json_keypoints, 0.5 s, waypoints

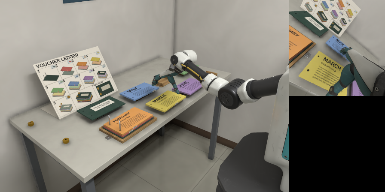R 674 -376 100, 2 3 -100, 100 2 2, 96, tips 15 -32 110, 22 126 110, 4 127 111, -13 127 108, -30 122 87. Base. Camera -1 562 651, 59 -67 -45, -76 -65 -2
{"arm": {"points": [671.4, -379.5, 219.6, 615.7, -376.5, 98.5, 731.7, -374.6, 100.8], "thumb": [15.1, -32.5, 110.2], "index": [21.5, 125.7, 110.3], "middle": [4.4, 126.7, 111.4], "ring": [-12.6, 127.2, 107.9], "little": [-30.0, 122.2, 87.0]}, "base": [0.0, 0.0, 0.000]}

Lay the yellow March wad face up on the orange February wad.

{"arm": {"points": [671.3, -383.9, 204.4, 615.8, -381.0, 83.3, 731.7, -379.3, 85.7], "thumb": [15.2, -32.9, 109.5], "index": [21.5, 127.2, 110.1], "middle": [4.5, 126.7, 111.4], "ring": [-12.6, 127.2, 107.8], "little": [-30.0, 122.4, 87.0]}, "base": [-0.4, 0.1, -0.001]}
